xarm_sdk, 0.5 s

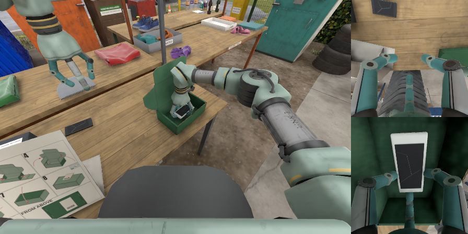R 581 -24 846, 0 0 -100, -96 -26 0, 61, tips 0 -37 146, 38 20 146, -30 18 145. L 477 320 1117, -1 0 -100, 94 -34 -1, 59, tips 0 38 147, 32 -19 147, -33 -19 146. Base. Head 0 50. Camera 104 2 1375, 64 0 -77, 0 -100 0
right.set_servo_cartesian([580.9, -24.0, 845.7, 179.8, -0.1, -74.8])
right.set_gripper_position(363)
right.move_thumb(0.0, -37.0, 146.1)
right.move_index(38.2, 19.6, 146.0)
right.move_middle(-30.1, 18.1, 145.5)
left.set_servo_cartesian([476.5, 320.4, 1117.2, -179.5, 0.1, 70.3])
left.set_gripper_position(353)
left.move_thumb(0.0, 37.6, 146.5)
left.move_index(32.3, -19.0, 146.5)
left.move_middle(-32.5, -18.6, 146.4)
base.move(0.0, 0.0, 0.0)
head.move(0.1, 49.9)

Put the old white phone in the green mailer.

right.set_servo_cartesian([580.4, -24.4, 818.9, 180.0, -0.1, -74.8])
right.set_gripper_position(270)
right.move_thumb(1.0, -12.2, 137.7)
right.move_index(9.7, -6.6, 132.0)
right.move_middle(-19.1, 8.1, 141.5)
left.set_servo_cartesian([476.3, 320.7, 1117.3, -179.5, 0.1, 70.3])
left.set_gripper_position(354)
left.move_thumb(0.0, 38.1, 146.7)
left.move_index(32.5, -19.2, 146.8)
left.move_middle(-33.0, -18.9, 146.6)
base.move(0.0, -0.1, 0.0)
